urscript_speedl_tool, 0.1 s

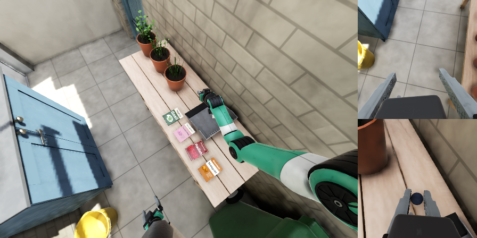R 144 708 464, -12 70 71, 99 0 16, 22. L -156 819 -186, -37 88 30, 64 0 77, 80. Base. Camera 1592, 0 93 36, 100 0 0

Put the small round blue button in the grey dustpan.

speedl(in_tool([0.000, 0.000, 0.000, 0.00, 0.00, 0.00]), a=5) # right
rq_move(211) # right
speedl(in_tool([0.000, 0.000, 0.000, 0.00, 0.00, 0.00]), a=5) # left
rq_move(0) # left
set_base([-0.270, -0.016, 0.19])
